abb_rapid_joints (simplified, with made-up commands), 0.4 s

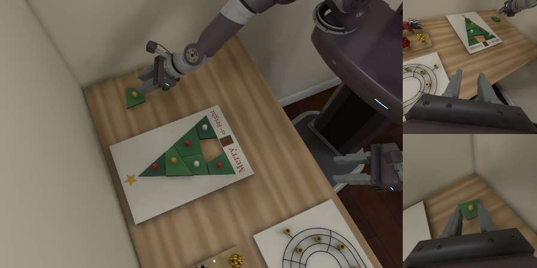R joints 19 21 84 33 60 -16 132, 584 -427 78, 62 -46 -63, -60 -80 0, 37. L joints 19 7 32 136 107 47 7, 364 128 171, 48 -58 -66, -76 -65 0, 37. Torso joints 704. Camera 771 122 892, -25 -34 -91, -80 60 0
T_ROB_R: MoveAbsJ [19.3,21.1,84.4,32.8,60.3,-15.6,132.0], v10, fine, tool0;
T_ROB_R: g_MoveTo 36.5;
T_ROB_L: MoveAbsJ [19.2,7.3,32.0,135.6,106.6,47.2,6.6], v10, fine, tool0;
T_ROB_L: g_MoveTo 37.0;
Set_torso [703.6];

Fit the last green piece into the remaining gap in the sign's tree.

T_ROB_R: MoveAbsJ [20.8,23.6,85.5,27.9,56.6,-13.3,133.1], v50, fine, tool0;
T_ROB_L: MoveAbsJ [19.2,7.2,32.0,135.7,106.6,47.1,6.6], v10, fine, tool0;
